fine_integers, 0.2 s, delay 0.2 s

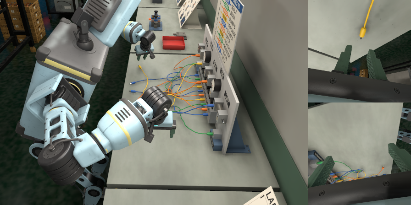R 406 -342 240, 0 33 -94, -100 1 0, 110. L 325 533 83, -20 45 -87, -92 -39 1, 32. Base. Camera 387 -1042 912, 2 80 -60, 100 0 2
40610,-34156,24028,-20290,20494,3457,10960,32533,53327,8335,-23289,15457,6318,3172,0,0,0

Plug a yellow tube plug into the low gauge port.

40620,-34244,23997,-20287,20493,3459,10960,32341,53472,7478,-23287,15453,6319,3172,0,0,0
